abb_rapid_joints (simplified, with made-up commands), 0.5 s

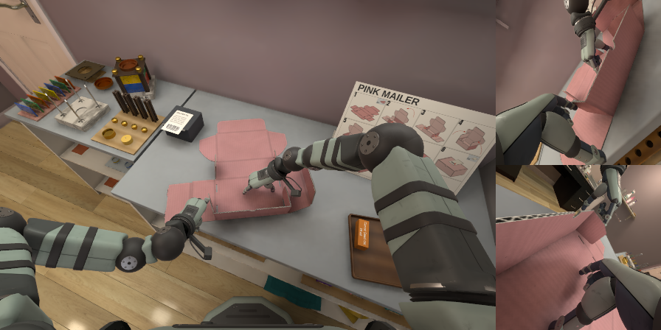R joints 94 6 21 70 -19 -25 -93, 512 -34 11, 9 2 -100, -9 100 1, 60, tips 13 -11 102, 13 86 104, 5 37 62, -9 34 55. L joints 69 51 54 130 -34 65 -115, 406 138 59, 25 2 -97, -93 28 -24, 54, tips 12 5 104, 12 -86 104, 5 -36 62, -8 -34 56. Torso joints 767. Base. Head 0 54. Camera 121 1 711, 58 0 -81, 0 -100 0
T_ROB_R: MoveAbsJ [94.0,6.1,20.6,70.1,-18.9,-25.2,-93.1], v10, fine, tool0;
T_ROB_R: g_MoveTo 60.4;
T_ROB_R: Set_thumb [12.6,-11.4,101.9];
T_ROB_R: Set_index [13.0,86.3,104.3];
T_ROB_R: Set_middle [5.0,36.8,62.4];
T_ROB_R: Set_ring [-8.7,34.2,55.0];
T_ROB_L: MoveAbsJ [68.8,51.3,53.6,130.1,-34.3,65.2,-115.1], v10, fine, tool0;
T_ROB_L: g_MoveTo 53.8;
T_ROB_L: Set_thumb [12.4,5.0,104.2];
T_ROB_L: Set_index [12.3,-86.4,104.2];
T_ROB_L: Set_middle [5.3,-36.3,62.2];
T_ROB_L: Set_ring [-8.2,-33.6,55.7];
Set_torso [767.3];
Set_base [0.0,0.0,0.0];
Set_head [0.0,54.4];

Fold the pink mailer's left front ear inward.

T_ROB_R: MoveAbsJ [91.7,5.6,20.5,67.9,-18.4,-25.4,-93.1], v20, fine, tool0;
T_ROB_R: g_MoveTo 45.2;
T_ROB_R: Set_thumb [14.1,-5.5,103.0];
T_ROB_R: Set_index [13.6,73.4,106.7];
T_ROB_R: Set_middle [4.7,36.9,61.6];
T_ROB_R: Set_ring [-8.7,34.1,54.4];
T_ROB_L: MoveAbsJ [53.1,48.1,88.7,127.7,16.7,71.3,-80.3], v300, fine, tool0;
T_ROB_L: g_MoveTo 38.7;
T_ROB_L: Set_thumb [12.6,-6.3,94.6];
T_ROB_L: Set_index [13.0,-75.6,98.2];
T_ROB_L: Set_middle [5.3,-36.3,61.9];
T_ROB_L: Set_ring [-8.2,-33.6,55.8];
Set_torso [766.2];
Set_base [0.0,-0.2,0.0];
